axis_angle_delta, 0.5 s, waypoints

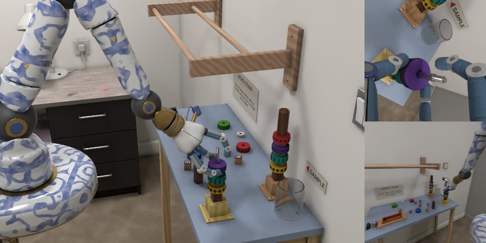R 563 60 177, 73 5 -68, 40 -84 37, 49, tips 0 -36 147, 22 13 144, -31 18 147. Base. Camera 492 -912 799, -2 89 -46, 100 2 -1

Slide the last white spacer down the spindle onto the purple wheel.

position: 0.0 0.0 1.2; gripper: 6.5; thumb: 0.0 -0.6 0.0; index: 1.3 0.7 0.3; middle: -0.4 0.2 0.0
base: 0.0 0.0 0.0
